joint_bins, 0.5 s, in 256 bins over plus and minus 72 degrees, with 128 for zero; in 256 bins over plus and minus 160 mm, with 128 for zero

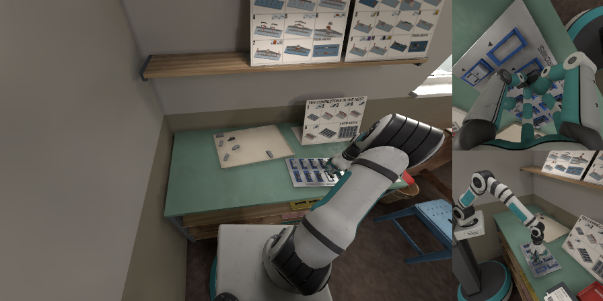R joints 44 43 90 1 48 -136, 485 -412 52, 0 1 -100, -2 100 1, 12, tips 0 -15 146, 25 -8 108, 8 11 147, -8 11 146, -25 -9 108. Torso joints 652. Base. Camera 19 185 794, 64 1 -77, 1 -100 0

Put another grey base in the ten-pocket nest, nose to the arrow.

128 128 128 127 127 128 0 128 128 128 128 128 128 128 128 128 128 128 128 128 128 128 128 128 128 128
